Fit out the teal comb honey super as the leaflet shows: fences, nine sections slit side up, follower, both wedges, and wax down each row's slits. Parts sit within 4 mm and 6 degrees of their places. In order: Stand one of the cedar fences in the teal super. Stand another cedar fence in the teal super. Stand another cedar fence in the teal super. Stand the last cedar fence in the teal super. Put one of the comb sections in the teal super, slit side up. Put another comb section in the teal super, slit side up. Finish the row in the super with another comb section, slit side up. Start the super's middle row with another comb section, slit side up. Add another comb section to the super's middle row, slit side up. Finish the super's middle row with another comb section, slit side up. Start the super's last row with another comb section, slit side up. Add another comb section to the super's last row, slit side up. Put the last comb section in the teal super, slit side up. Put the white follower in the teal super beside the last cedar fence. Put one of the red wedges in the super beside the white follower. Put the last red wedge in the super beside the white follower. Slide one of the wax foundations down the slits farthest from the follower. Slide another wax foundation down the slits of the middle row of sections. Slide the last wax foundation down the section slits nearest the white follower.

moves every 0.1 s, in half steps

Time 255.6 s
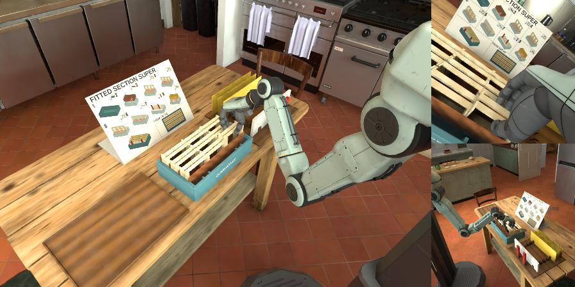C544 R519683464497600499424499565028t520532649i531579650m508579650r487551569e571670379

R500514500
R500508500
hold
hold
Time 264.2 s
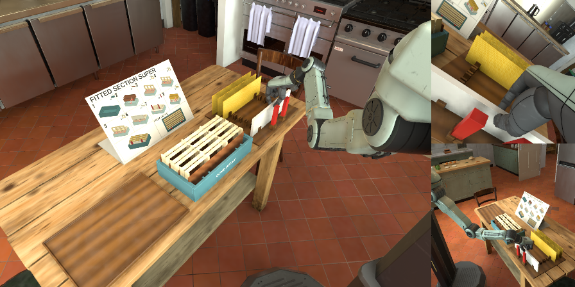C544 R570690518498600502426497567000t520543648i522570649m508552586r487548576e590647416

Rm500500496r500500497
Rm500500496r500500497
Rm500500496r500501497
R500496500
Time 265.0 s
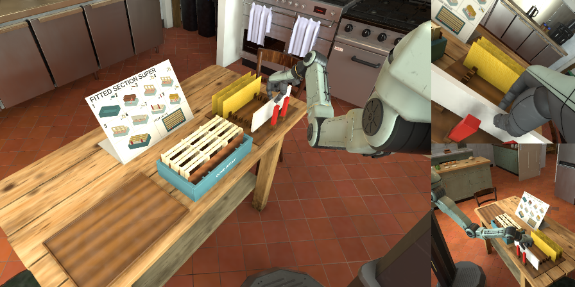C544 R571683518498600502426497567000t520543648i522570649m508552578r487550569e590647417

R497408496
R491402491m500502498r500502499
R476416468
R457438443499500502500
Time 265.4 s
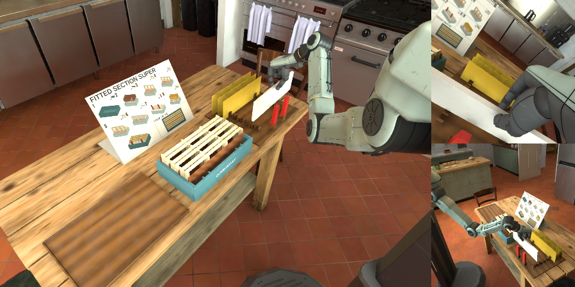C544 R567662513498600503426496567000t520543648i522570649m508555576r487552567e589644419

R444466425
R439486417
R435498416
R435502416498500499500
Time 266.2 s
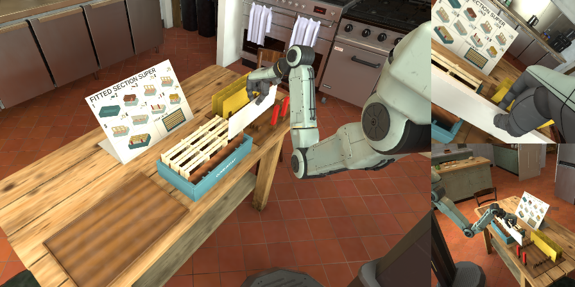C544 R540659477497600504427496569000t520543648i522570649m508555575r487552567e577661398

R437502417
R436500414
R438500415
R437500417499500502500
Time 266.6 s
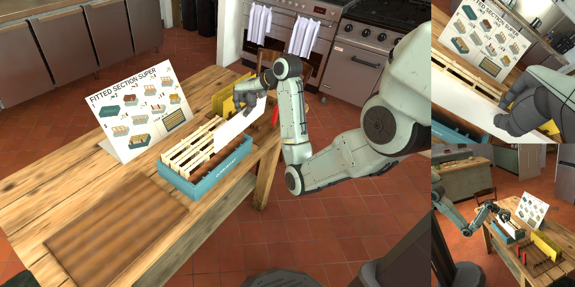C544 R526659458497600503427496569000t520543648i522570649m508555575r487552567e571667387

R437500417
R439500417
R444500425
R452502435
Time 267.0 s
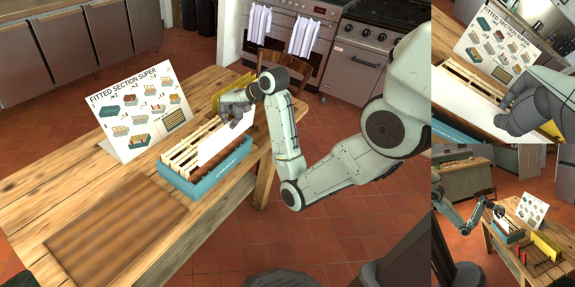C544 R513659441497600504427495569000t520543648i522570649m508555575r487552567e567670376

R465506453
R479506471
R490504488500500500500
hold
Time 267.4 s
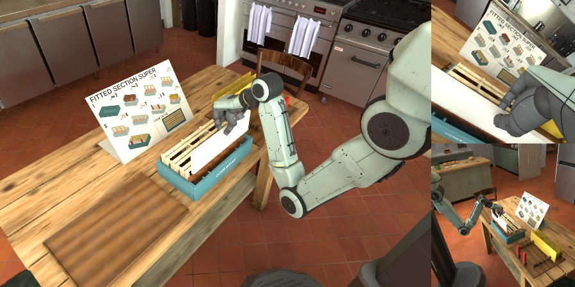C544 R509661436497600504428495569000t520543648i522570649m508555575r487552567e566671372

hold
hold
R495506502501500498500
R492514503502500496500
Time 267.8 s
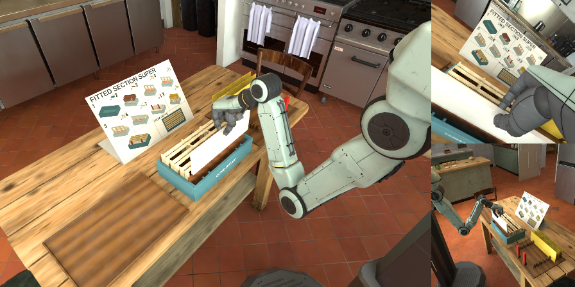C544 R509661436498600504427496569000t520543648i522570649m508555575r487552567e565672371

R495526502
R497536501
R500538500
R500532500
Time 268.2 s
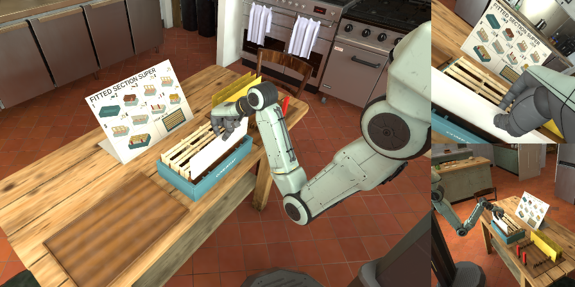C544 R508669436499600504427496569000t520543648i522570649m508555575r487552567e568673367

R500522500
R500510500502500501500
R501504498
hold
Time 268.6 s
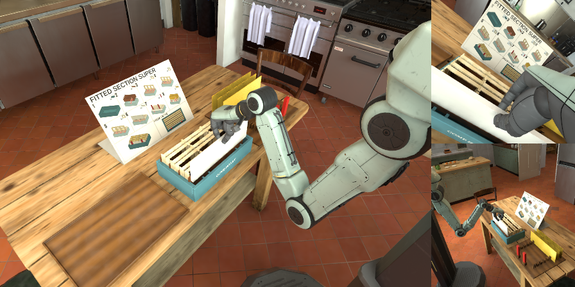C544 R508672436498600505427496569000t520543648i522570649m508555575r487552567e570674364

hold
hold
R502502501499500502500
R502504501500500504500
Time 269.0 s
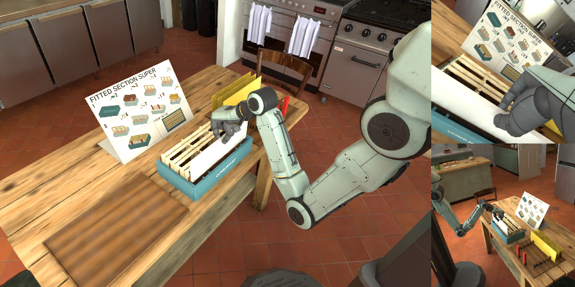C544 R508672436497600505427495569000t520543648i522570649m508555575r487552567e570674364

R502510501
R500514500
R500516500
R500514500
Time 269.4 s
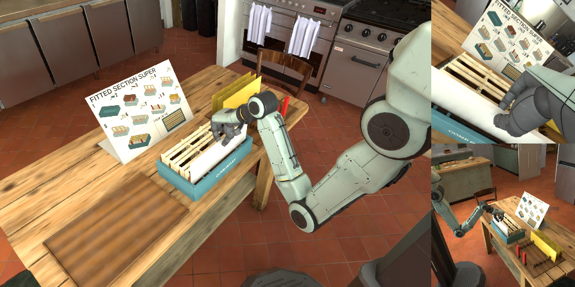C544 R508675436497600505427494569000t520543648i522570649m508555575r487552567e572675362

R500508500
hold
hold
R503508499504500504500
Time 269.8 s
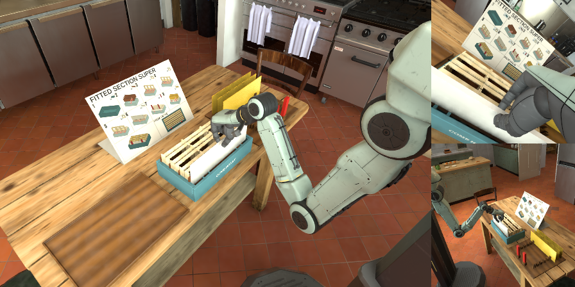C544 R508676437496600505428493569000t520543648i522570649m508555575r487552567e572675361

R504518497509502509500
R505530494509502509500
R505538494507500508500
R504542496505500507500
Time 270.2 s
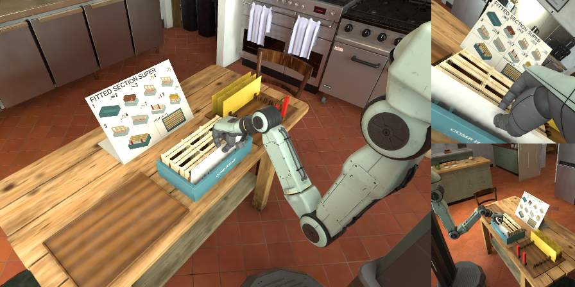C544 R509684436490599511429485569000t520543648i522570649m508555575r487552567e578676352

R504536497506500505500
R503522499504500504500
R501510498
R501504498
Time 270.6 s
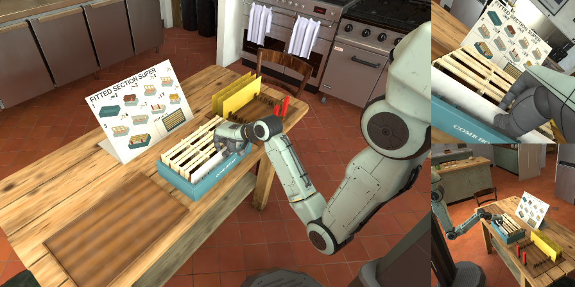C544 R509688436487598513429482568000t520543648i522570649m508555575r487552567e582677347

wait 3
Rt500504499i500497499
Rt500501500i500499500
Rt500499500i500501500
R500500500
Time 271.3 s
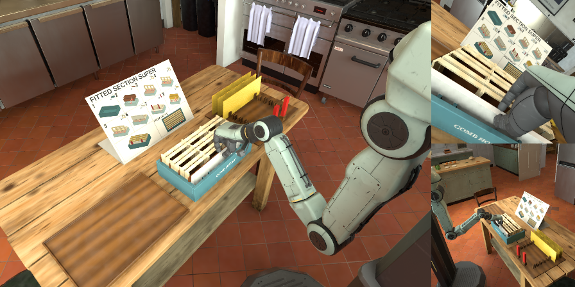C544 R509688436487598513429482568001t519543648i521571650m508555575r487552567e582677347

Rt500499500i500501500
Rt500498500i500502500
Rt500497500i499503500
hold
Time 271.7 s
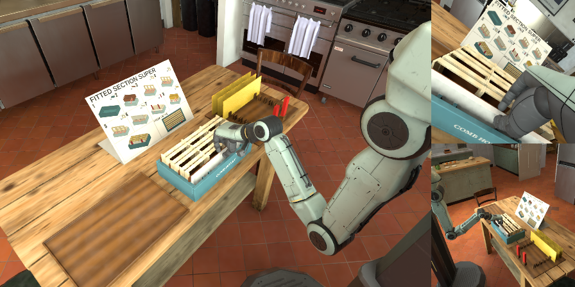C544 R509688436487598513429482568003t519541648i522572649m508555575r487552567e582677347

hold
Ri500502500
hold
hold
hold
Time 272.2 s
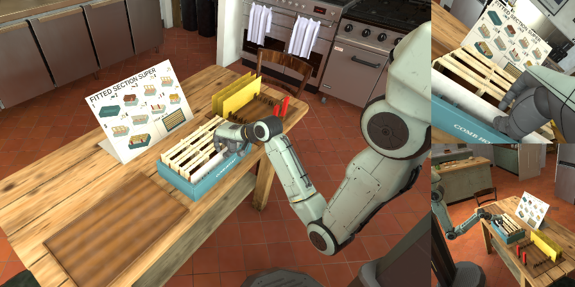C544 R509688436487598513429482568005t519540648i521573649m508555575r487552567e582677347

R499486502t500498500i499504501
R499470502t500494500i499508501m500499506r500498505
R504450504i499508501m500498508r500496508
R512438513i499504500m500497507r500497508
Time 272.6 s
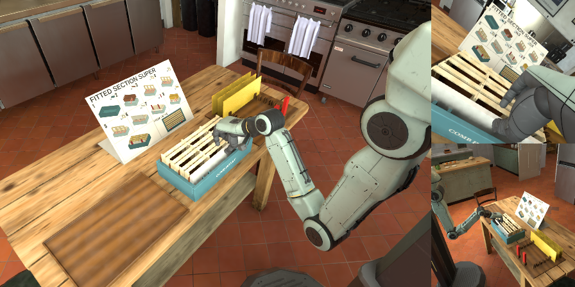C544 R510680436487598513429481568013t519534648i520581650m508553582r487549573e580677350

R533448537497500496500t500498500i500499500m500499506r500499506
R554468561496498496500m500502504r500500504
R568486575496498496500m500502504r500500503
R569494575496500496500m500500503r500500502
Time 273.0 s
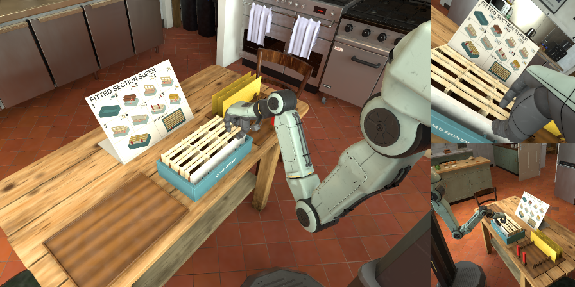C544 R520674447489599511428485568014t519533648i520580650m508553587r487548578e576675362

R569498575496500496500m499500502
R569500575496500496500m499500502
R568500577496502496500m500500501
R568500577496502494500
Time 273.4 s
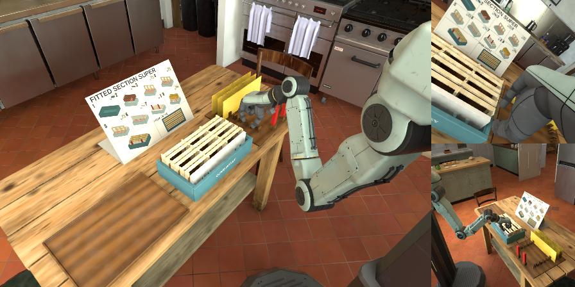C544 R537674466492599507428490569014t519533648i521580650m508553589r487549579e578672375

R568498575498500495500
R569498573497500496500
R569500575497500496500
R569500575498500495500
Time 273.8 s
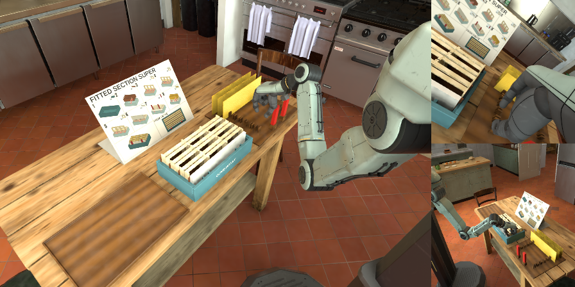C544 R552674483495600504427494568014t519533648i521580650m508553589r487549579e582666390

R569500575498500495500
R568500575497500496500
R560502566
R553506556
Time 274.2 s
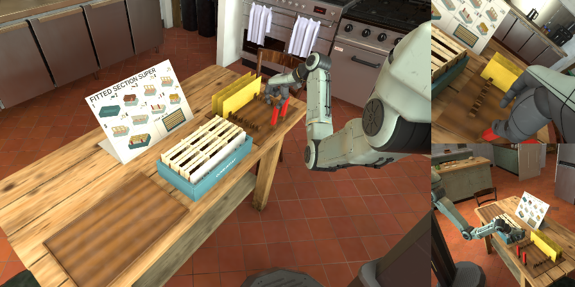C544 R567675498497600501427497568014t519533648i521580650m508553589r487549579e588658403

R538510540
R521510524
R508506511
hold
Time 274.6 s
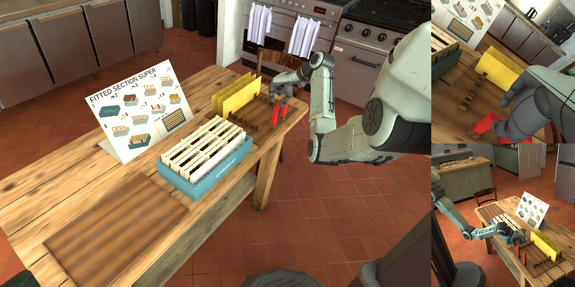C544 R571676503497600502427496568014t519533648i521580650m508553589r487549579e590655407

hold
hold
R501512498
R501522498500498500500
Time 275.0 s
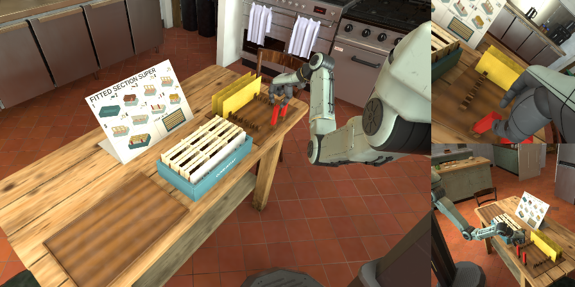C544 R571677503497600502427496568014t519533648i521580650m508553589r487549579e590656406

R501528498
R500530500
R500524500
R500512500
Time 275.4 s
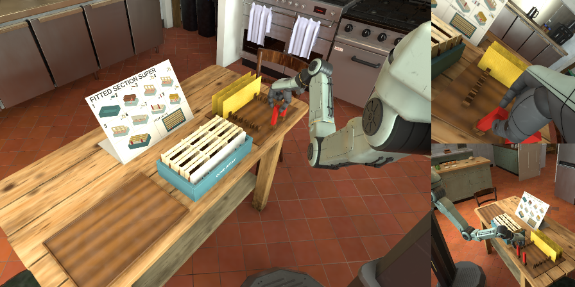C544 R571683502497600502427496568014t519533648i521580650m508553589r487549579e590657404

hold
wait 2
Rt500502500i500496500
Rt500506500i500493500
Rt500509500i500495500
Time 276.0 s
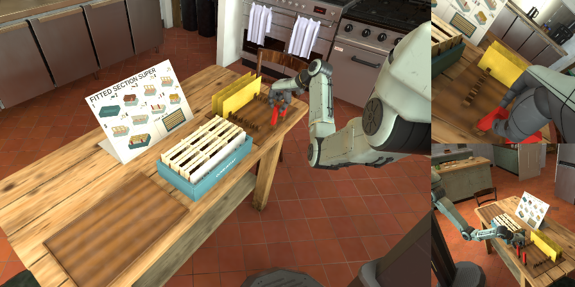C544 R571684502497600502427496568010t519535648i521576650m508553589r487549579e590657404

Rt500508500i501494500
Rt500503500i500495500
Rt500499500i500498499
R500502500t501503499i501495498m500500499r500500499
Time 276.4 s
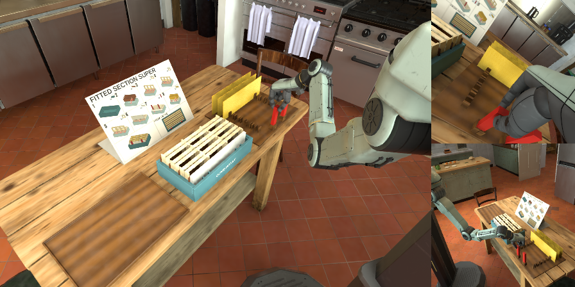C544 R571684502497600502427496568003t519540649i521572651m508553589r487549579e590657404

Rt501508497i501493497m500500496r500500496
Rt501510497i501492497
Rm500500496r500500496
Ri501492498m500500496r500500497
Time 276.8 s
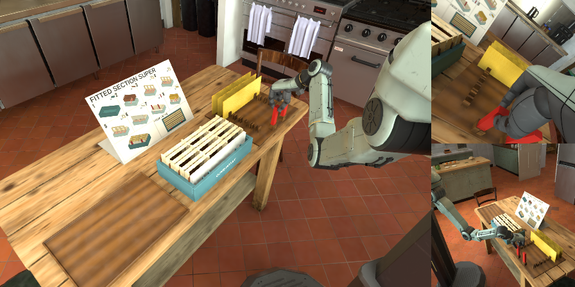C544 R571684502497600502427496568002t519541648i521571649m508553585r487549575e590657404

Rm500500496r500500497
Rm500500496r500501497
hold
Rm500500496r500501497
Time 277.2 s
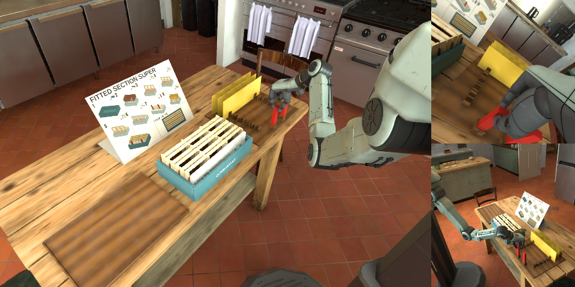C544 R571684502497600502427496568002t519541648i521571650m508553580r487549572e590657404

R500492500
R500478500m500500497r500501497
R500456500m500501498
R500434500
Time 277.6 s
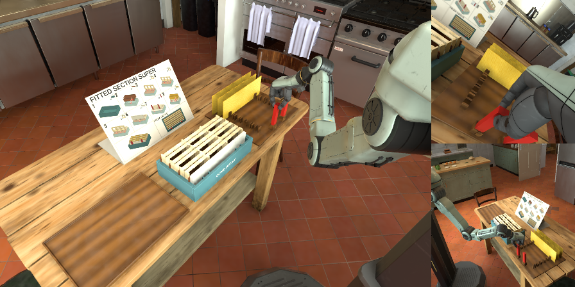C544 R571681502497600502427496568002t519541648i521571650m508553577r487550569e590656406

R491422491r500501499
R476420472
R459436452
R441464434
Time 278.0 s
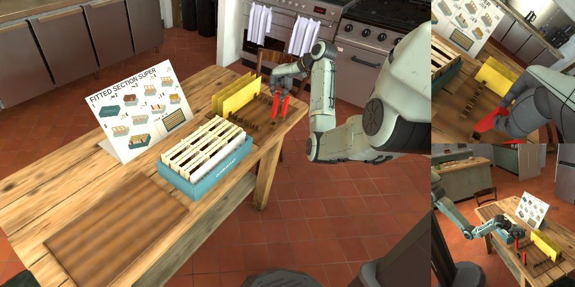C544 R567663497497600503427496568002t519541648i521571650m508554576r487552567e588655407

R433488424496498503500
R431498420494500504500
R431502420493500505500
R431504420493500505500
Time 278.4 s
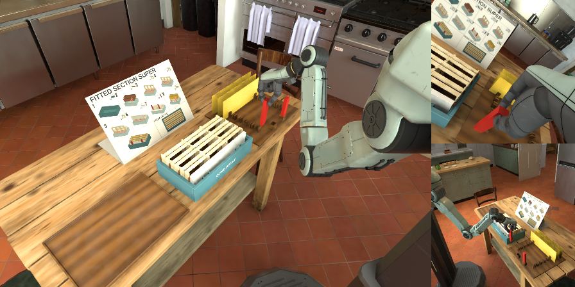C544 R552661480495600501427496568002t519541648i521571650m508554576r487552567e582662398

R432502421493500505500
R431502420492500507500
R431502420492500507500
R431502420493500505500
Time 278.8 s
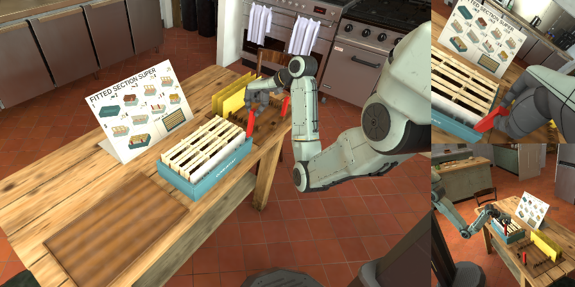C544 R536661462491600496427496569002t519541648i521571650m508554576r487552567e577667388

R432500421493500505500
R432500421492500507500
R432500421492500507500
R434502422493502505500
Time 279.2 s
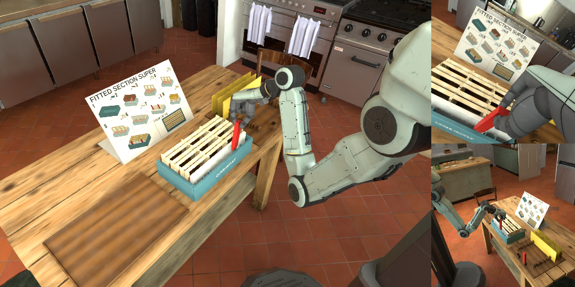C544 R521661444487599492428496569002t519541648i521571650m508554576r487552567e572671378

R432500423493500505500
R432500423493500505500t502509498
R435502425496500504500
R443504431498500504500
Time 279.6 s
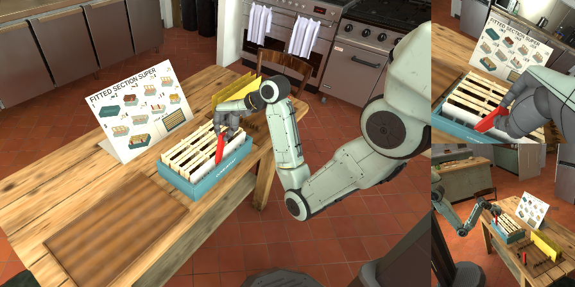C544 R506662427484598488429497570002t520541648i521571650m508554576r487552567e569673369

R456508446
R472514468
R485514486
R496506496
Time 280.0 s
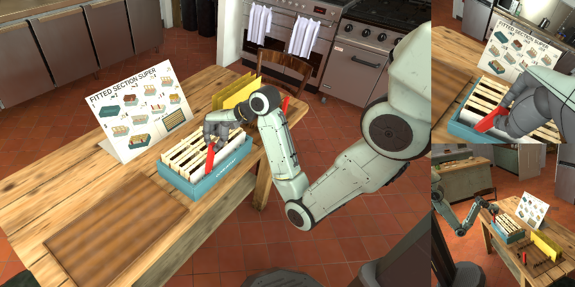C544 R499664419483598488429497570002t520541648i521571650m508554576r487552567e569674363

R500500500
hold
hold
R495504502502498501500
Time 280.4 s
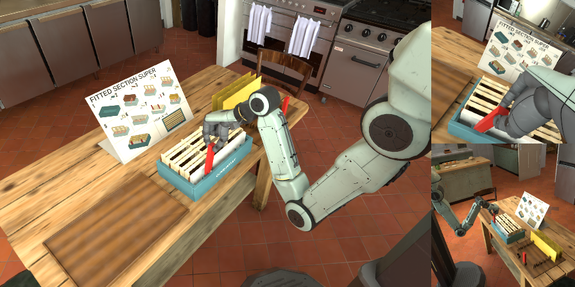C544 R499664419483598488428496570002t520541648i521571650m508554576r487552567e569674363

R491508504504498502500
R491510504
R494512504
R496512503
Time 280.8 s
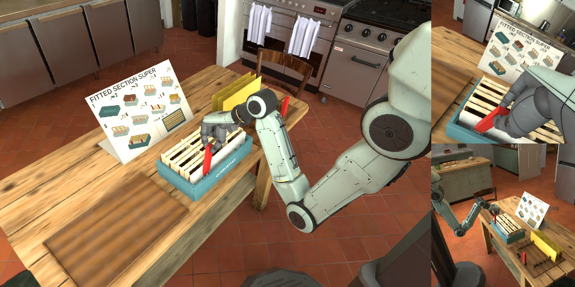C544 R497667420483598489428495569002t520541648i521571650m508554576r487552567e570674362

R499510502
R502506501
R504502502
R504500504
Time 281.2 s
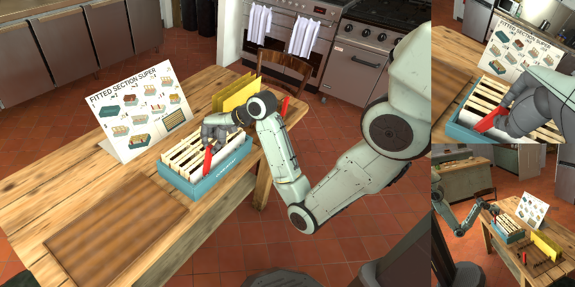C544 R498668420482598489428495569002t520541648i521571650m508554576r487552567e570675361

R503500504501500498500
R494502495507500495500
R486502484513500488500
R484504478516500486500
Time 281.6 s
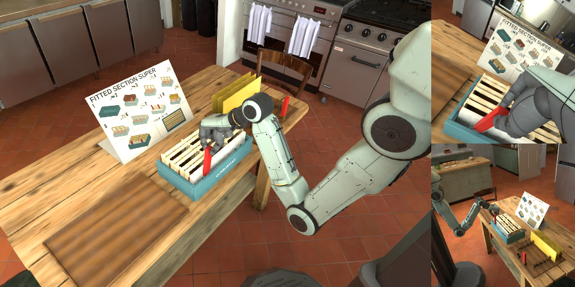C544 R497668419487599494428495569002t520541648i521571650m508554576r487552567e569675360

R483506480515500488500
R486508484512500490500
R488508487508498493500
hold
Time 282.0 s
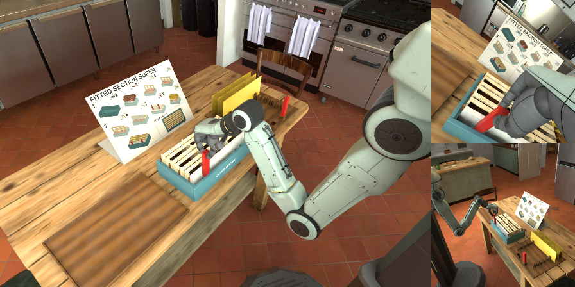C544 R494670416495600503427494568002t520541648i521571650m508554576r487552567e568675357

R499502497
hold
R500500500
R500502500
R500512500
